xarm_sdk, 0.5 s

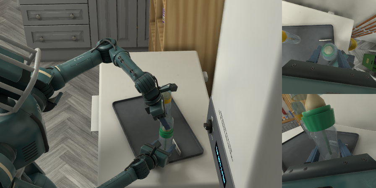R 547 273 53, 32 92 -22, 94 -33 0, 55. L 542 263 189, 39 12 -91, 28 -96 -1, 50. Base. Camera 731 -1029 1443, -17 74 -65, 97 23 1
right.set_servo_cartesian([547.4, 272.7, 52.8, -179.1, -77.2, 69.9])
right.set_gripper_position(422)
left.set_servo_cartesian([542.5, 263.2, 189.4, -179.7, -24.2, 16.1])
left.set_gripper_position(384)
base.move(0.0, 0.0, 0.0)

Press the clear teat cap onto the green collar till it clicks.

right.set_servo_cartesian([547.7, 272.7, 52.2, -178.4, -77.1, 69.2])
right.set_gripper_position(378)
left.set_servo_cartesian([544.1, 263.0, 157.0, -179.8, -24.4, 16.1])
left.set_gripper_position(358)
base.move(-0.1, -0.2, 0.0)
